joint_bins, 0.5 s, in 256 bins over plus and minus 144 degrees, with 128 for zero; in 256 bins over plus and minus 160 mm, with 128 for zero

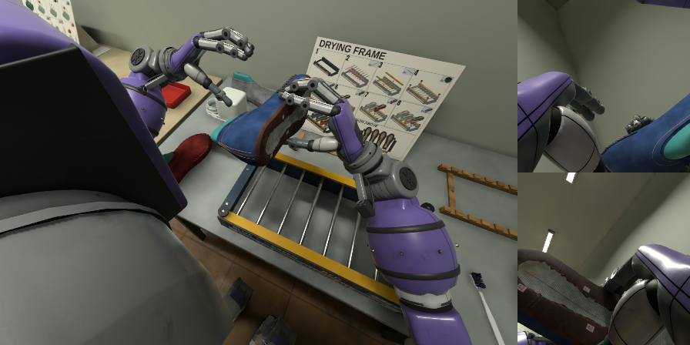R joints 49 11 -45 98 138 -46 -75, 355 174 312, -29 94 -15, 16 21 96, 74, tips 15 1 125, 21 90 128, 3 91 126, -12 94 122. L joints 17 38 36 100 142 -85 -57, 359 309 332, 25 -89 -37, -23 31 -92, 92, tips 15 7 125, 21 -100 125, 3 -101 126, -13 -101 122. Torso joints 468. Base. Head 40 57. Camera 123 45 542, 41 35 -84, 65 -76 0

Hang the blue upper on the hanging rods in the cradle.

140 133 118 128 118 131 140 157 128 128 128 128 128 128 128 128 128 128 128 128 136 139 122 122 121 125 126 247 128 128 128 128 128 128 128 128 128 128 128 128 128 128 128 128 128 128
